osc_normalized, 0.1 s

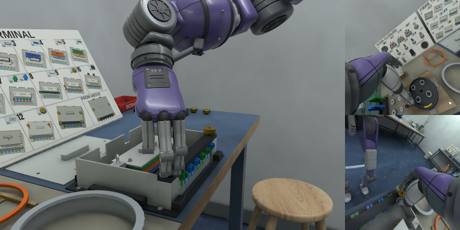R 335 35 69, 1 -1 -100, -55 83 -1, 25, tips 15 27 124, 23 67 125, 6 67 125, -10 40 66. L 411 353 255, 0 0 -100, -100 0 0, 96, tips 15 12 123, 21 -106 124, 4 -106 125, -13 -107 122. Base. Camera 156 400 245, 41 -88 -25, -91 -42 -1

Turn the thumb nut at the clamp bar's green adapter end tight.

[-0.002, 0.002, 0.000, 0.003, 0.000, 0.237, 0.61, 0.000, 0.000, 0.000, 0.000, 0.000, 0.000, 0.000, -0.008, 0.000, 0.000, 0.000, 0.000, 0.000, 0.000, 0.000, 0.000, 0.000, 0.000, -1.00, 0.000, 0.000, 0.000, 0.000, 0.000, 0.000, 0.000, 0.000, 0.000, 0.000, 0.000, 0.000, 0.000, 0.000, 0.000]
